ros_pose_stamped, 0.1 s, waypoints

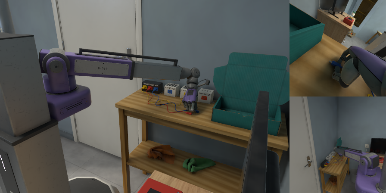R 515 -520 -4, 1 -22 -98, -100 -6 0, 0, tips 18 36 104, 19 59 104, 7 32 77, -8 29 70, -17 30 61. Base. Camera -532 -838 531, 79 49 -38, 53 -85 -1
pose: {position: {x: 0.5146, y: -0.5200, z: -0.0044}, orientation: {x: 0.723, y: -0.682, z: 0.081, w: 0.076}}
gripper: {position: 0.0000}
thumb: {thumb_x: 0.0179, thumb_y: 0.0362, thumb_z: 0.1037}
index: {index_x: 0.0192, index_y: 0.0587, index_z: 0.1044}
middle: {middle_x: 0.0068, middle_y: 0.0321, middle_z: 0.0774}
ring: {ring_x: -0.0079, ring_y: 0.0289, ring_z: 0.0698}
little: {little_x: -0.0165, little_y: 0.0303, little_z: 0.0611}
base: {forward: 0.0000, left: 0.0000, turn_left: 0.000}

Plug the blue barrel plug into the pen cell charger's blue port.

pose: {position: {x: 0.5149, y: -0.5201, z: -0.0046}, orientation: {x: 0.723, y: -0.682, z: 0.081, w: 0.076}}
gripper: {position: 0.0006}
thumb: {thumb_x: 0.0179, thumb_y: 0.0392, thumb_z: 0.1017}
index: {index_x: 0.0202, index_y: 0.0516, index_z: 0.1004}
middle: {middle_x: 0.0068, middle_y: 0.0321, middle_z: 0.0743}
ring: {ring_x: -0.0079, ring_y: 0.0279, ring_z: 0.0658}
little: {little_x: -0.0158, little_y: 0.0303, little_z: 0.0609}
base: {forward: 0.0008, left: 0.0008, turn_left: 0.000}
